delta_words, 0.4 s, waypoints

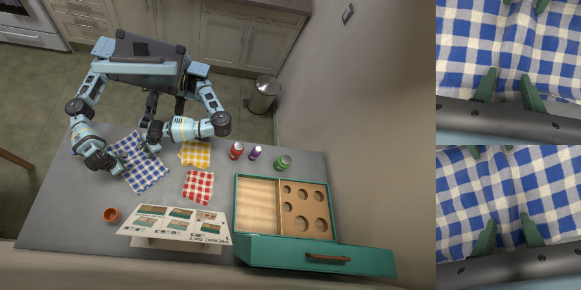R -332 1095 376, 31 92 24, 60 1 -80, 39. L -236 1095 448, -31 92 -23, -60 0 80, 39. Base. Camera 1111, 12 90 43, 99 -13 0

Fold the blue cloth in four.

R down 3 near 1 tipaway 0 close 3 L down 4 tipaway 0 close 1 B500500500
